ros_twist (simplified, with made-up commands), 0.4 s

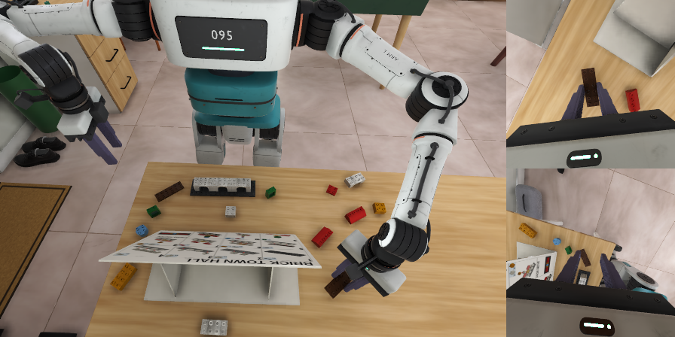R 319 -298 217, 0 0 -100, -99 -17 0, 48. L 568 341 57, 11 -11 -99, -75 -66 -1, 31. Base. Camera 697 110 741, -56 -4 -83, -8 100 1

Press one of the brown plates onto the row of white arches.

right_twist: {linear: {x: 0.000, y: 0.000, z: 0.000}, angular: {x: 0.00, y: 0.00, z: 0.00}}
right_gripper: {position: 0.048}
left_twist: {linear: {x: -0.200, y: -0.047, z: 0.082}, angular: {x: 0.03, y: 0.02, z: -0.31}}
left_gripper: {position: 0.000}
cmd_vel: {linear: {x: 0.000, y: 0.000}, angular: {z: 0.000}}
